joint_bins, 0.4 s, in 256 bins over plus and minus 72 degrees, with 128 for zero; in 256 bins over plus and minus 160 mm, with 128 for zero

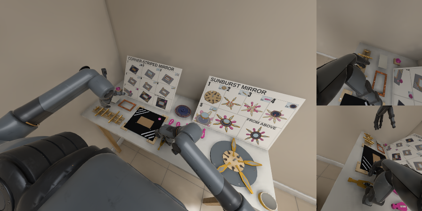R joints 23 14 -61 109 35 -65 -4, 366 168 17, -7 9 -99, 21 98 7, 19, tips 17 22 108, 26 71 110, 6 44 75, -13 40 67. L joints -41 63 40 127 -135 88 -28, 375 510 164, 70 7 -71, 53 -72 45, 96, tips 17 13 122, 29 -106 123, 6 -107 125, -18 -107 121. Torso joints 638. Base. Camera 117 43 612, 57 36 -74, 54 -84 0

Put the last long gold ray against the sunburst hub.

127 128 127 127 128 130 127 50 128 128 128 128 128 128 128 128 128 128 128 128 128 128 128 128 128 128 128 255 128 128 128 128 128 128 128 128 128 128 128 128 128 128 128 128
